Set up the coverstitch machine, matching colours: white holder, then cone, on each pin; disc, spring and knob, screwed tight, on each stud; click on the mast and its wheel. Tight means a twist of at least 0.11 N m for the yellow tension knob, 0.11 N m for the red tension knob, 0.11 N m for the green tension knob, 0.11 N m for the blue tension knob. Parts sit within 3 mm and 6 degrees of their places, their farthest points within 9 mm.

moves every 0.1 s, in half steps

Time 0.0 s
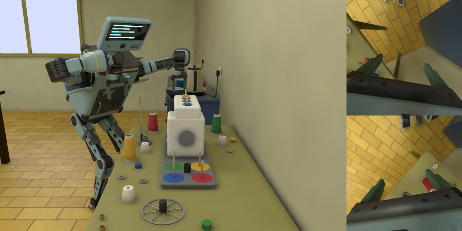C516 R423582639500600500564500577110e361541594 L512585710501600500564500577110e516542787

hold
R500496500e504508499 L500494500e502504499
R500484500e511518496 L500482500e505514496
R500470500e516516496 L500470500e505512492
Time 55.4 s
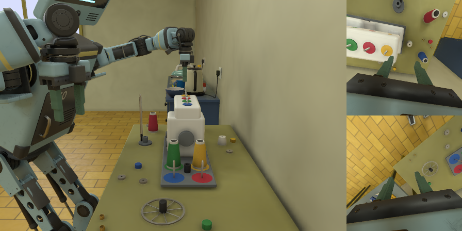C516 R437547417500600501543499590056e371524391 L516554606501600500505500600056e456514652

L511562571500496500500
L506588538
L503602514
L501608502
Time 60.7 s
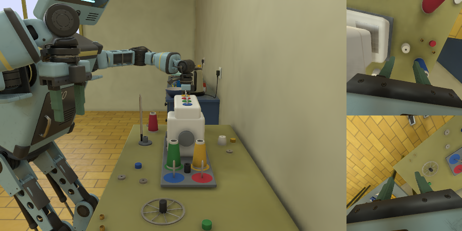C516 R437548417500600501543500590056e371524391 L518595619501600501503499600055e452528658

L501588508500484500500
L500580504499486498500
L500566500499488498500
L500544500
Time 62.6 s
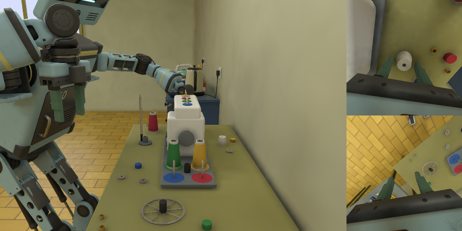C516 R437548417500600501543500590056e371524391 L518626621501600501491499600055e456538654

L500504500
hold
hold
L500500500500500500460
L500500500500500500460
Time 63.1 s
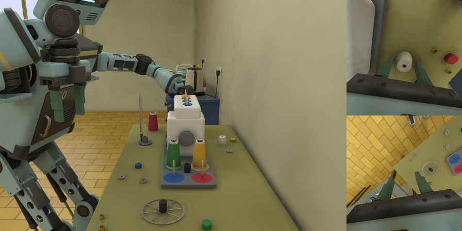C516 R437548417500600501543500590056e371524391 L518626621501600501491499600053e456538654

L500500500500500500460
L500500500500500500460
hold
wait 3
L500478500
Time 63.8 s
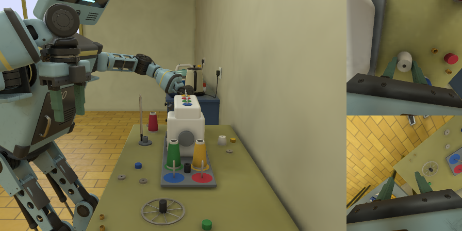C516 R437548417500600501543500590056e371524391 L518626621501600501491499600038e456538654

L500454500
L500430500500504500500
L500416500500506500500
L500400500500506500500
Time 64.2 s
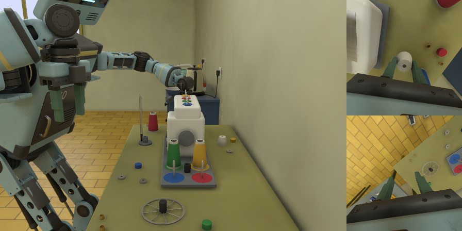C516 R437548417500600501543500590056e371524391 L518612621502600501494499600038e453534657

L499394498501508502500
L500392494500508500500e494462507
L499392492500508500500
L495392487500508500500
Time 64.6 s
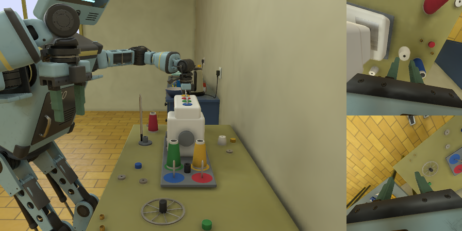C516 R437548417500600501543500590056e371524391 L518592620502600501498499600026e451526659

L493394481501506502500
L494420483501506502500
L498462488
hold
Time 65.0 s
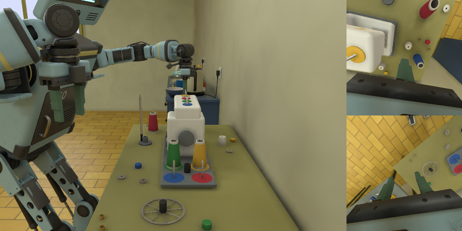C516 R437548417500600501543500590056e371524391 L516572616501600501503499600000e451522658

hold
L500500500
hold
L501508502500500500540
L500526506500498500540
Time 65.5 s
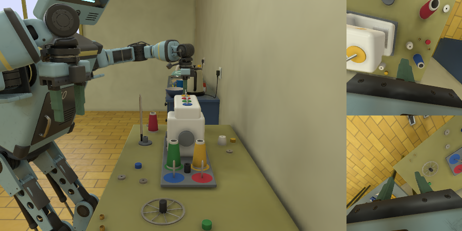C516 R437548417500600501543500590056e371524391 L517573616501600501503499600000e451522658

L500546513500496500540
L501564515500494500540
L502578518500492500530
L501590521500492500500
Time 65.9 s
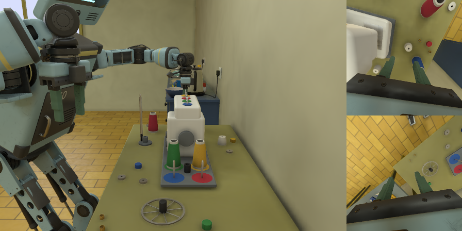C516 R437548417500600501543500590056e371524391 L517583619501600501500499600049e450527659

L501596521500492500500
L502596523500492500500
L502586518499492498500e503518497
L500572513499494498500
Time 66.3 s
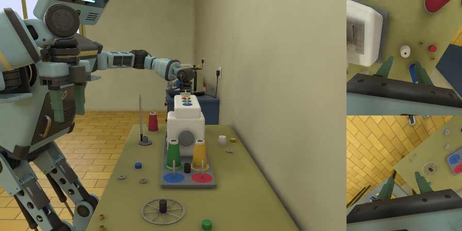C516 R437547417500600501543500590056e371524391 L517606624500600501493499600057e451532659

L500554506500496500500
L499538503
L500522500
hold
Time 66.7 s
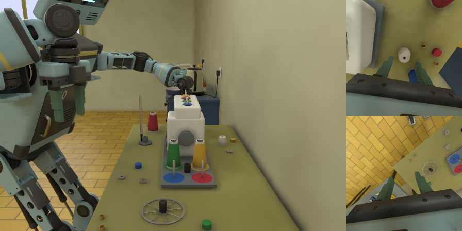C516 R437548417500600501543500590056e371524391 L517615625500600501491499600057e452535658

L500502500
L500500500
hold
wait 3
L500518500
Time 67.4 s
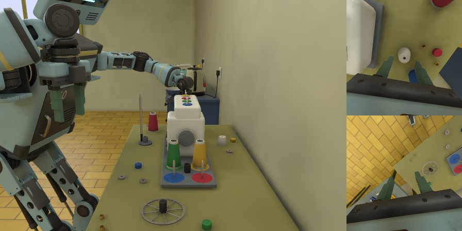C516 R437548417500600501543500590056e371524391 L517616625501600501491499600057e452535658

L501536502
L498548501
L500548500
L500540500
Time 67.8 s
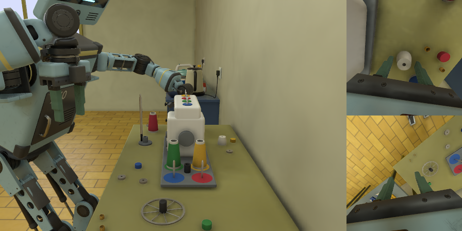C516 R437548417500600501543500590056e371524391 L517625625500600501491499600057e453538656

L500528500
L500514500
hold
hold
hold
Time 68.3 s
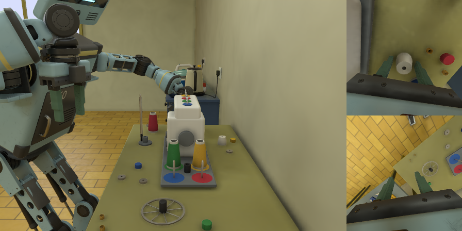C516 R437548417500600501543500590056e371524391 L517628625500600501491499600057e454540655

L500500500500500500460
L500500500500500500460
L500500500500500500460
L500500500500500500490
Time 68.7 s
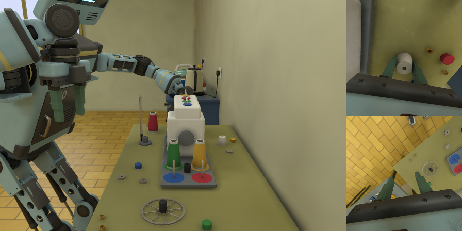C516 R437548417500600501543500590056e371524391 L517628625500600501491499600041e454540655

L500500500500500500490
L500500500500500500490
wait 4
L500480500
L500456500
L499432498500504500500
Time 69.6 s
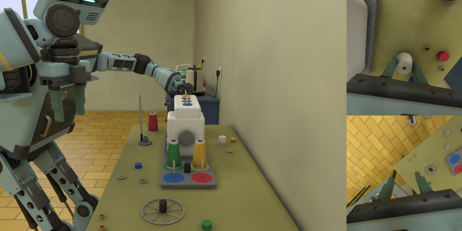C516 R437548417500600501543500590056e371524391 L517622625501600501492499600041e453538656

L499416498500506500500
L499402496500506500500e487464516
L495396493500508500500e488462513
L494392489500508500500
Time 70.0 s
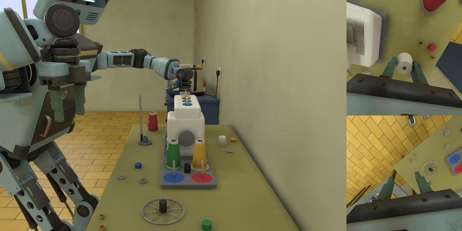C516 R437547417500600501543499590056e371524391 L517600624502600501497499600041e450531660

L493394486501508502500
L488398479501508502500
L484398469500508500500
L481402460500506500500
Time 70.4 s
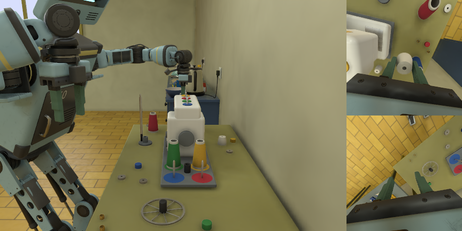C516 R437548417500600501543500590056e371524391 L514577618501600501503499600041e448525661

L476410451501506502500
L471420438501508502500e514470486
L465434428500508500500e517470483
L459454417500508500500e517476477
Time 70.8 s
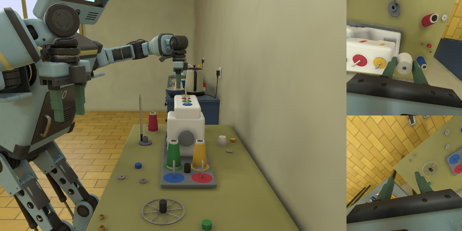C516 R437548417500600501543500590056e371524391 L507561604501600501508499600041e451519658

L454470410498508501500e526480471
L453484407498508501500e530482466
L455492401500506500500
L459500400500506500500
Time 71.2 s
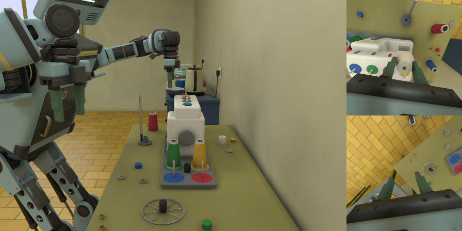C516 R437548417500600501543500590056e371524391 L498558586502600501513499599041e458515651

L465502400499508503500
L471500398498508501500e543482433
L476500396500508500500e544480422
L484500393500508500500e543482414
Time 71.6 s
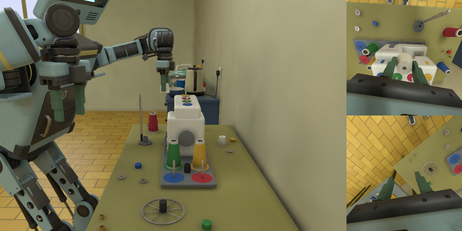C516 R437547417500600500543500590056e371524391 L491558563501600501519499598041e467512636

L492502392498508501500e539488409
L498498390498508501500
L503500392500506500500
L510498394499506498500
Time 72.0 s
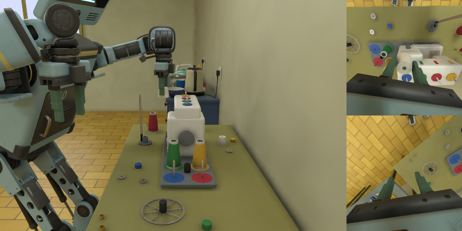C516 R437547417500600500543500590056e371524391 L491558536501600501524499597041e475509615

L516502394497508499500
L521504394498508501500e508500395
L523508395500508500500e499498394
L524520397499508498500
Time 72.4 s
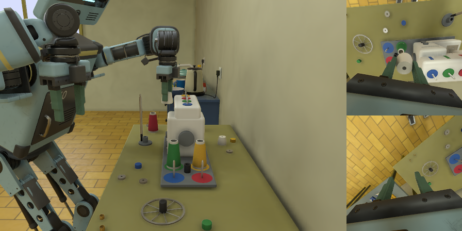C516 R437548417500600500543500590056e371524391 L495559513500600501530499595041e477509591

L523534402499506498500
L523552413499506498500
L520568422497508499500
L518586438497508499500
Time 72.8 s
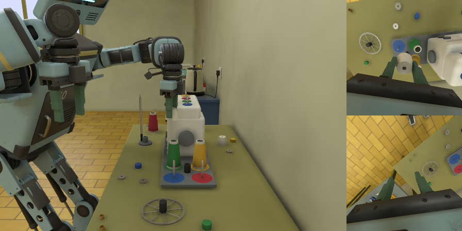C516 R437548417500600500543500590056e371524391 L499572494500600500535500594041e474517569

L514596452499508498500
L510602469500508500500
L508600482500506500500
L505590492499506498500
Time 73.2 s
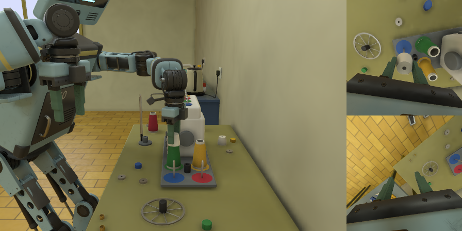C516 R437548417500600501543500590056e371524391 L501593488501600501540499592041e471529559

L501574497
L500550500
L500534500500502500500
L500514500
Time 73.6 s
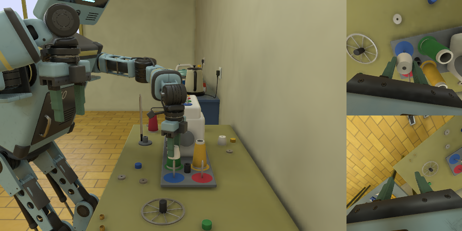C516 R437548417500600501543500590056e371524391 L501603488501600501542499591041e470536558

hold
hold
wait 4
L502506499
L502512499
